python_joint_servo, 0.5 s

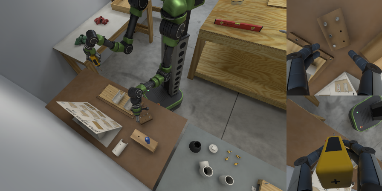R joints -13 28 114 -23 -107 -158, 587 -149 1094, -1 0 -100, -92 39 1, 35, tips 0 -26 144, 12 26 146, -12 27 146. L joints 20 6 112 -24 -85 -146, 492 415 917, 0 0 -100, 51 86 0, 73, tips 0 46 145, 12 -44 147, -12 -45 147. Torso joints 642. Base. Camera 565 839 1907, -16 -49 -86, -87 49 -11
right.servo_j([-0.220, 0.494, 1.986, -0.401, -1.867, -2.761])
right.gripper.move(0.035)
right.move_thumb(0.000, -0.026, 0.144)
right.move_index(0.012, 0.026, 0.146)
right.move_middle(-0.012, 0.027, 0.146)
left.servo_j([0.345, 0.100, 1.957, -0.418, -1.486, -2.543])
left.gripper.move(0.073)
left.move_thumb(0.000, 0.046, 0.145)
left.move_index(0.012, -0.044, 0.147)
left.move_middle(-0.012, -0.045, 0.147)
torso.move(0.642)
base.move(0.000, 0.000, 0.000)

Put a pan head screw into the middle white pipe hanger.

right.servo_j([-0.220, 0.496, 1.987, -0.401, -1.869, -2.762])
right.gripper.move(0.020)
right.move_thumb(0.000, 0.006, 0.131)
right.move_index(0.012, -0.004, 0.132)
right.move_middle(-0.012, 0.000, 0.137)
left.servo_j([0.344, 0.097, 1.951, -0.419, -1.477, -2.538])
left.gripper.move(0.063)
left.move_thumb(0.000, 0.030, 0.146)
left.move_index(0.012, -0.032, 0.147)
left.move_middle(-0.012, -0.055, 0.147)
